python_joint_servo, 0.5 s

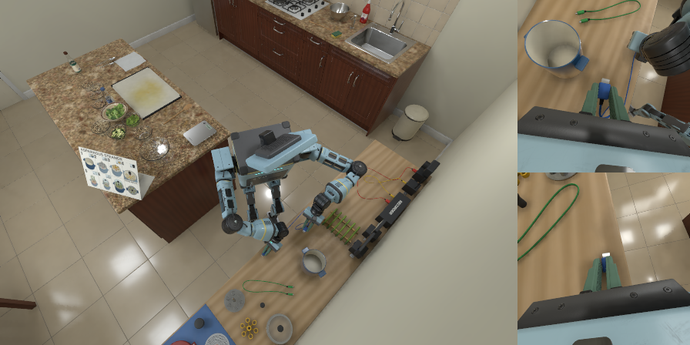R joints 100 9 -115 89 -120 98 149, 490 -122 30, 31 -56 -77, -88 -48 0, 10. L joints 93 56 -79 126 -108 59 17, 454 138 185, 35 -47 -81, -81 -58 -1, 20. Torso joints 469. Base. Camera 872 -238 1643, -51 12 -85, 26 97 -2
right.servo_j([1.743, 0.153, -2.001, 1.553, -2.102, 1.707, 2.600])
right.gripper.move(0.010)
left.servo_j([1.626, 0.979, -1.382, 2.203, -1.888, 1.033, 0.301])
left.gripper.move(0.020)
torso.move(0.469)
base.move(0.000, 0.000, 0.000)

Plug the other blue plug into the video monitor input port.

right.servo_j([1.741, 0.152, -2.002, 1.552, -2.104, 1.706, 2.600])
right.gripper.move(0.033)
left.gripper.move(0.000)
